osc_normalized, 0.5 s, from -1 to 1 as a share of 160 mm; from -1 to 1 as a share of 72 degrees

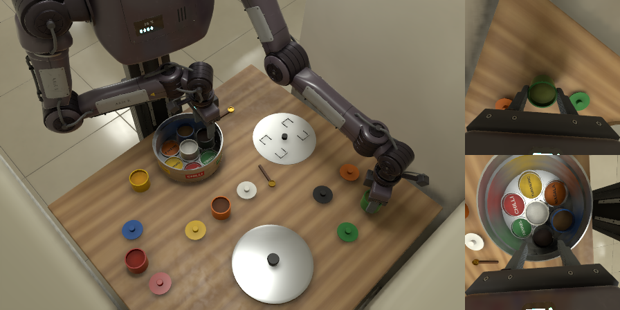R 160 69 953, -1 0 -100, -99 -11 1, 61. L 580 382 910, 0 0 -100, 67 -75 0, 55. Base. Camera 907 -238 2016, -48 26 -84, 47 88 0

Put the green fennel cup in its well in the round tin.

[0.337, -0.431, 0.099, 0.002, -0.002, 0.098, -0.11, -0.267, -0.248, 0.328, 0.001, 0.001, -0.003, 0.17, 0.000, 0.000, 0.000]
